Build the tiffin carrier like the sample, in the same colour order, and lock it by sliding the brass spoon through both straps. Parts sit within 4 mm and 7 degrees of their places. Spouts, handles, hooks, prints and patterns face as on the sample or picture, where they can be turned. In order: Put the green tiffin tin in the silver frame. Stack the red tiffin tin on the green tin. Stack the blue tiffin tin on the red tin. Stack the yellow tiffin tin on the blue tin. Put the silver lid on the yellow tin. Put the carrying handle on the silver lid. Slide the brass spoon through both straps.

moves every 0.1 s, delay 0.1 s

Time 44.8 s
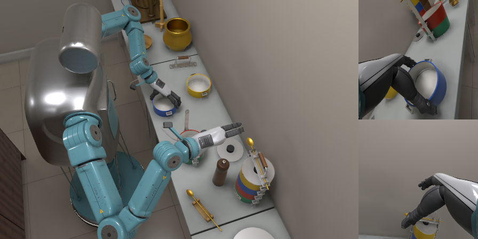C557 R535719382544567560585448496096t515488623i521606624m504606625e454746312 L485803474507600497408508538096t515522618i522388621m504388622e443748557

Lt500502499m500505503
Lt500501499i500502501m500501500
Lt500492502i500508503m500503500
Lt500484505i500512504m500506500
Lt500480506i499514504m500508501
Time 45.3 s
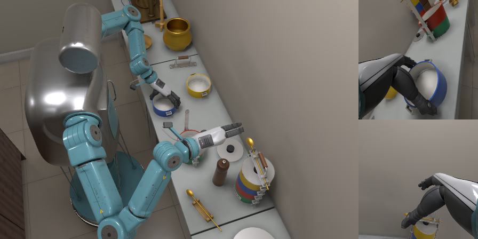C557 R535719382544567560585448496096t515488623i521606624m504606625e454746312 L485803474507600497408508538096t515521618i521389621m504391624e443748557

Lt500483505i499514504
Lm500509501
hold
Li499515504
hold
L501497499
L501489499
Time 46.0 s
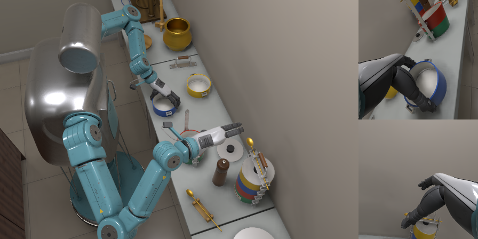C557 R535719382544567560585448496096t515488623i521606624m504606625e454746312 L485803474506600497408507538096t515518620i521389621m504391624e443747557

L503477496t499486503
L506467492e517485495
L509460485e526481490
L513455481e530480485
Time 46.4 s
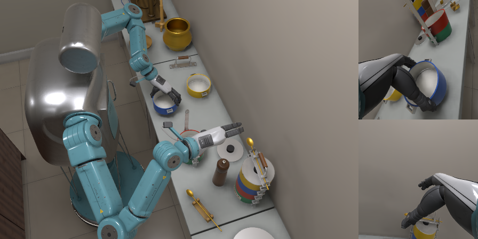C557 R535719383544567560585448496096t515488623i521606624m504606625e454746312 L486795472507600497408507538096t516517620i521389621m504390623e447744556

L514453479t498487503i499517505m501511502e531477482
L514452478500501500500e531475480
L514452478e529473479
L514452478e526472477
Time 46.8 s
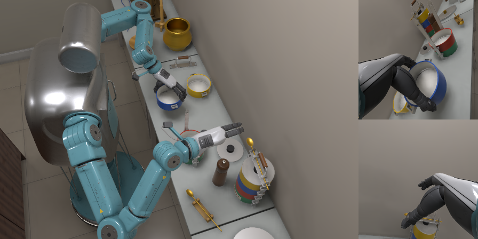C557 R535719382544567560585448496096t515488623i521606624m504606625e454746312 L492775464507600497408507539096t516517620i521389621m504390624e460734548

L514453478t497488503e523471476
L514454478e520472476
L514457478500501500500e517473476
L513462478e514475477
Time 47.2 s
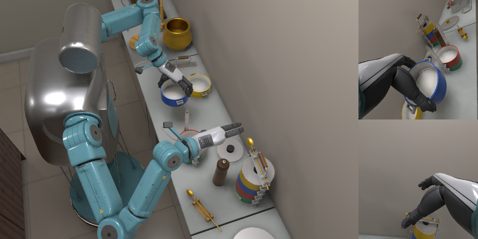C557 R535719382544567560585448496096t515488623i521606624m504606625e454746312 L498754454506600497408507539096t515517620i521389621m504390624e470722538

L512469477
L512475476500501499500
L512481474
L512486472
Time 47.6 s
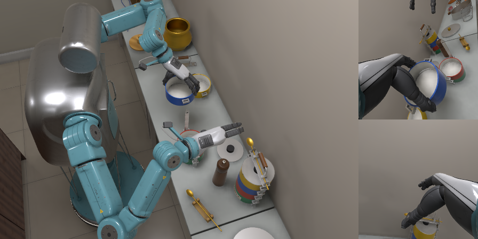C557 R535719382544567560585448496096t515488623i521606624m504606625e454746312 L503740444506600497409507540096t515517620i521389621m504390624e475712527

L512492469
L512499465
L513504461t498489502m501512502
L514507456
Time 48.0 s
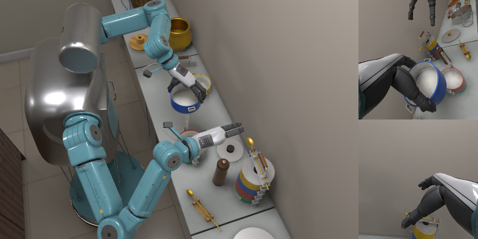C557 R535719383544567560585448496096t515488623i521606624m504606625e454746312 L508737430506600497409507540096t515517620i521389621m504390624e480709513

L513508460e504498464
L509506470e501494474
L505503483e500495485
L502501493e500498494
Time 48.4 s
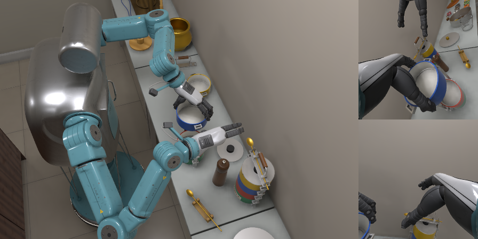C557 R535719382544567560585448496096t515488623i521606624m504606625e454746312 L513740414507600497409507541096t515517620i521389621m504390624e481708497

Le500500499
hold
hold
L500508500e499496505
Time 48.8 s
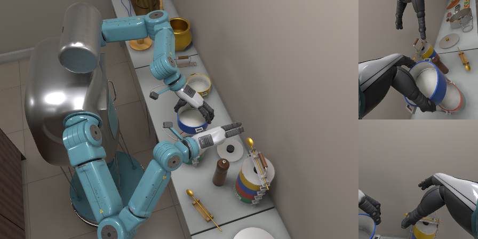C557 R535719382544567560585448496096t515488623i521606624m504606625e454746312 L514740412507600497409508540096t515517620i521389621m504390624e481708496

L500517500499501501500e499495506
L500522501
L500525501
L500524500
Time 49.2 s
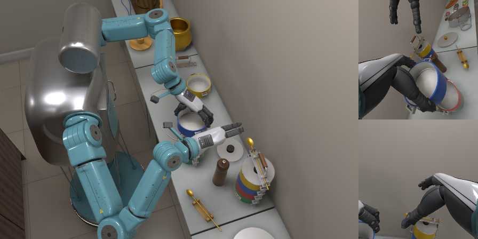C557 R535719382544567560585448496096t515488623i521606624m504606625e454746312 L514748412506600496409507541096t515517620i521389621m504390624e481708497

L500520500
L500522500
L500528500
L500537500
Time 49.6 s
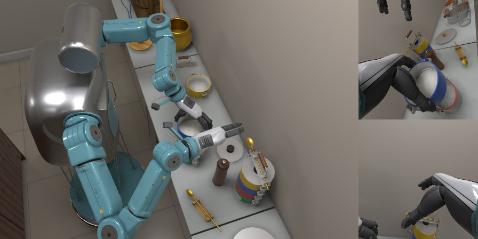C557 R535719382544567560585448496096t515488623i521606624m504606625e454746312 L514756412506600496409507541096t515517620i521389621m504390624e482714498

L500541500
L499537500t498490502i499518505m501513502
L499529500
L500520500
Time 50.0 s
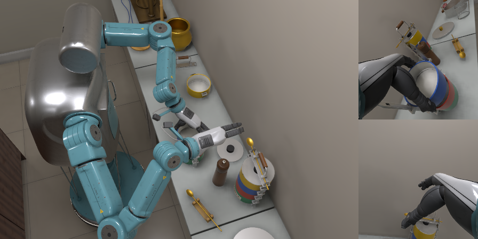C557 R535719382544567560585448496096t515488623i521606624m504606625e454746312 L514773412506600496409507541096t515517620i521389621m504390624e482723498

L500513499t499492502i499513504m500510502
L500507499t500497501i500504502m500503501
Lt500501500i500499500m500499500
Lt500501499i500499499m500499499
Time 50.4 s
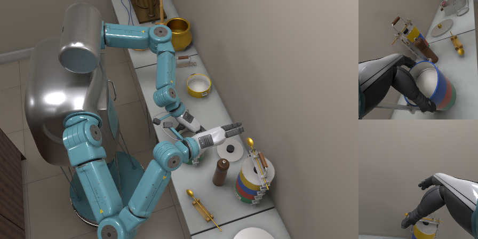C557 R535719382544567560585448496096t515488623i521606624m504606625e454746312 L514779412506600496409507541096t515518620i522387621m504389624e482727497

Lt500502498i500499499m500499498
Lt499502498i500499498m500498498
Lt505505497i500497497m500496497
Lt497503498i500497498m500496497
Lt499501499m500496497
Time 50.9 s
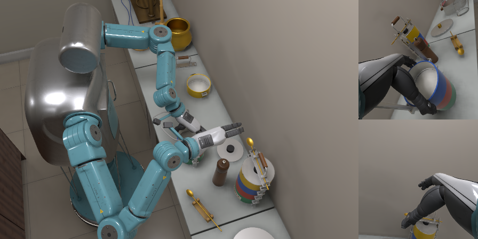C557 R535719382544567560585448496096t515488623i521606624m504606625e454746312 L514779412506600496409507541096t516522618i522386619m504387621e482728497

Lt498500501i499500500m500498499
Lt501500501
hold
hold
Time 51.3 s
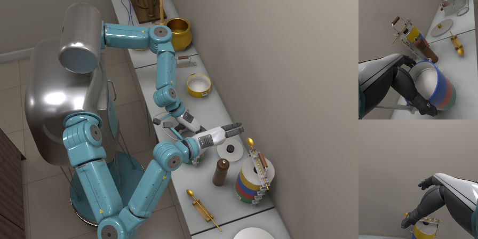C557 R535719382544567560585448496096t515488623i521606624m504606625e454746312 L514779412506600496409507541096t515523617i521384618m504383619e482727497

L500491500t500505496i500494496m500494496
L500480501t497502498i500497498m500497498
L500470502t497503498i500497498m500497498
L500464504t500501499i500499499m500499499
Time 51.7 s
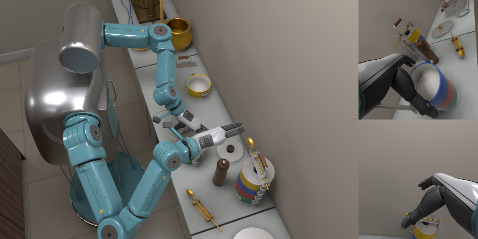C557 R535719382544567560585448496096t515488623i521606624m504606625e454746312 L514775412506600496409507541096t515526615i521380615m504379617e482725498

L500466508
L500473513e499482511
L499481518
L499487522
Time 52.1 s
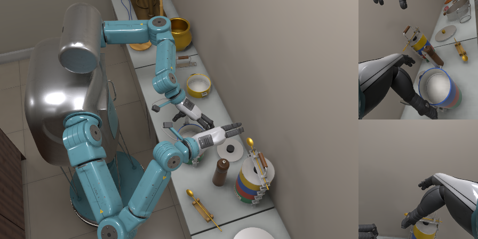C557 R535719382544567560585448496096t515488623i521606624m504606625e454746312 L514761415506600496409507541096t515527614i521379614m504378616e482718501

L499494527501499500500
L499501531501498500500
L499508536500497500500
L499514542500497501500e489507538
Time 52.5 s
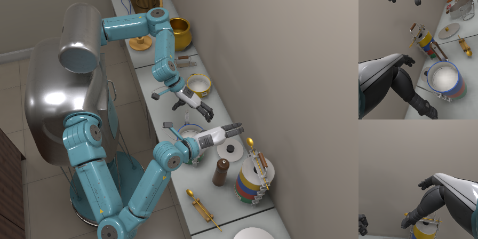C557 R535719382544567560585448496096t515488623i521606624m504606625e454746312 L513758425507600497409507540096t515527614i521379614m504378616e481716512

L499517546500497501500e485508542
L499519549500497500500e481510543
L501521550501497500500
L503521550501497500500
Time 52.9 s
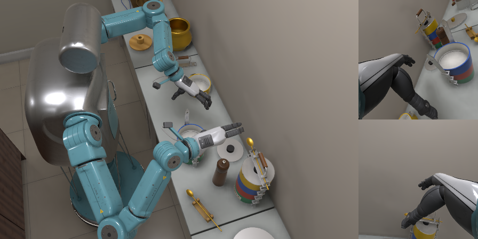C557 R535719382544567560585448496096t515488623i521606624m504606625e454746312 L513765446507600496407508536096t515527614i521379614m504378616e475720530

L506521549500497500500
L508522549500497500500
L510523548501497500500e473507528
L512523547501497500500e475506523
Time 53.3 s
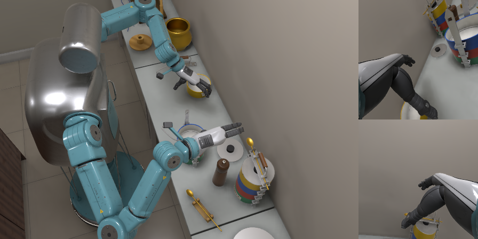C557 R535719382544567560585448496096t515488623i521606624m504606625e454746312 L516774468507600497405508532096t515527614i521379614m504378616e463726546

L514523547500497500500e476506520
L514524547500497500500e478506517
L515523545500496500500
L513523541
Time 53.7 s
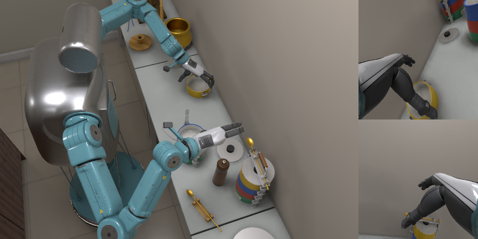C557 R535719383544567560585448496096t515488623i521606624m504606625e454746312 L522784488507600498404507528096t515527614i521379614m504378616e453728556

L510520531501498500500
L506515519
L503508509500499499500
hold
